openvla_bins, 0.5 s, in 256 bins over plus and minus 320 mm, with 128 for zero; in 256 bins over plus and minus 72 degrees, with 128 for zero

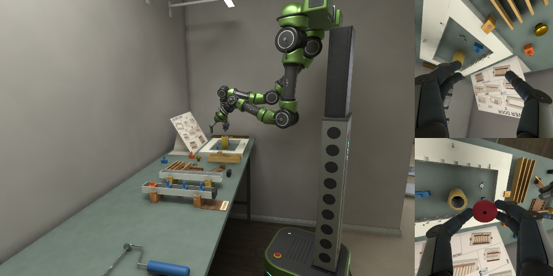R 129 -105 1787, 3 99 -15, -11 -14 -98, 36, tips 0 -27 145, 12 27 146, -12 26 146. L 73 -54 1609, -12 68 72, -92 20 -34, 77, tips 0 48 145, 12 -47 147, -12 -47 146. Base. Camera 507, -4 -97 -23

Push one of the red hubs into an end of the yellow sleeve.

127 140 144 156 125 127 44 128 128 128 128 128 128 128 128 128 123 138 136 114 121 125 157 128 128 128 128 128 128 128 128 128 128 128 128
